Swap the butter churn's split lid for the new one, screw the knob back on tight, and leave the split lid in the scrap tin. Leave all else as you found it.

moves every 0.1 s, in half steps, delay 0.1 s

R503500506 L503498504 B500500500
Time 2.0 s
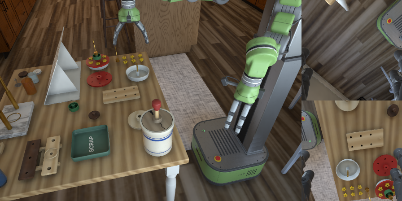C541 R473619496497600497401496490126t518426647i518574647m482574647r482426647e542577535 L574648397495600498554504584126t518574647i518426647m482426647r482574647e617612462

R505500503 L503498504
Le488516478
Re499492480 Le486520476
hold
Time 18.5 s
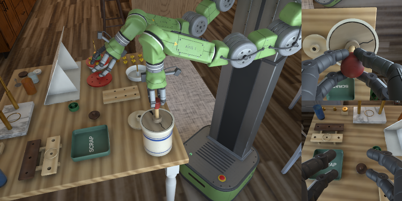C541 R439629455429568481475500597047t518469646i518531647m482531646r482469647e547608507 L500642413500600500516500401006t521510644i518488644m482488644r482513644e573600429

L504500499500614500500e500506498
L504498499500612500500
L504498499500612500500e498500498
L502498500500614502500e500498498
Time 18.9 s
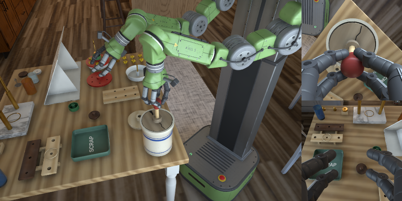C541 R439629455429567481475500597047t518469646i518531647m482531646r482469647e547607507 L500642413500600500430500428006t521510644i518488644m482488644r482513644e573602429

L504498499500614502500
Re498502498 L504500499500614500500e500500498
L504500499500606500500
L504506499500568500500
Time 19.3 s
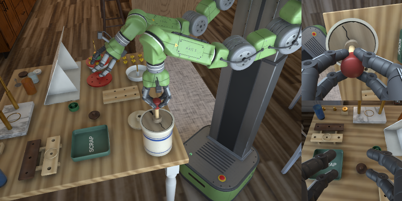C541 R439629455429568481475500597047t518469646i518531647m482531646r482469647e547607507 L500642413500600500400500503006t521510644i518488644m482488644r482513644e573602429

L504514499500518500500
L504512501500458500500
L504506501500412500500
L505506503500390500500
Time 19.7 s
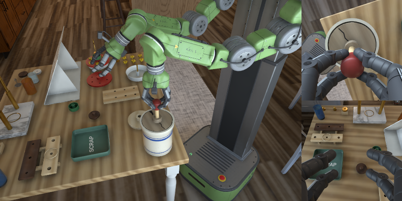C541 R439629455429567481475500597047t518469646i518531647m482531646r482469647e547607507 L501644413500600500400500502006t521510644i518488644m482488644r482513644e573603429

L502506502500384500500
L502506502500384500500
L502506502500382500500
L502506502502384500500
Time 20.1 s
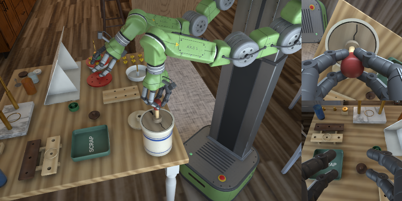C541 R439629455429568481475500597047t518469646i518531647m482531646r482469647e547607507 L500644413499600500430499428006t521510644i518488644m482488644r482513644e574599429

L502506502502384500500
L502506502500384500500
L502506502500384500500
L502506502502384500500
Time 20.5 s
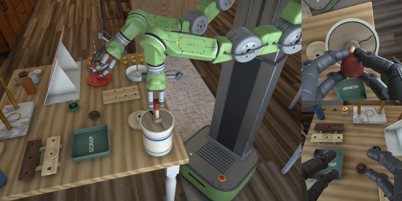C541 R439629455429567481475500597047t518469646i518531647m482531646r482469647e547607507 L500644413499600499506499400006t521510644i518488644m482488644r482513644e575595430

L502506500502384500500e498490498
L502506500502384500500
L502506502500384500500
L502506502500384500500
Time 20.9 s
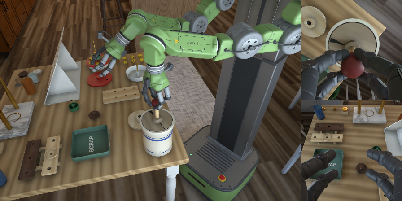C541 R439629455429568481475500597047t518469646i518531647m482531646r482469647e547607507 L500644413499600500577500437006t521510644i518488644m482488644r482513644e575591430

L504506499502384500500e500490500
L504506499502384500500
L502506500500384500500e500498500
L502506500500384500500
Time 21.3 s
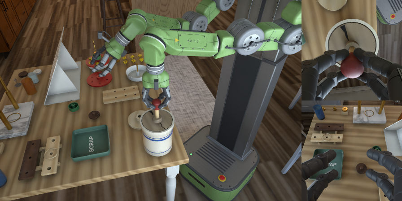C541 R439629455429567481475500597047t518469646i518531647m482531646r482469647e547607507 L500644413500600500599500514006t521510644i518488644m482489644r482513644e575588430

Re498500498 L504506499500384500500e500504498
L504506499502384500500e500508498
L504506499502384500500e500506500
L506506499500384500500e500502500
